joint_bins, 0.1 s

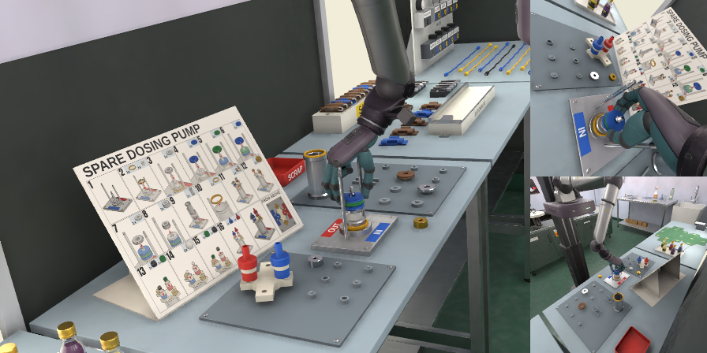R joints -16 88 -31 98 -47 -61 25, 487 3 889, 3 -3 -100, 71 70 0, 37, tips 15 20 124, 23 72 125, 7 72 125, -10 42 56, -22 42 50. Torso joints 969. Base. Camera -12 1119 1369, 50 -80 -32, -86 -49 -13

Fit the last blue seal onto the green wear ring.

128 128 128 128 128 128 128 61 127 124 129 128 130 130 128 130 130 128 128 128 128 128 128 128 128 128 128
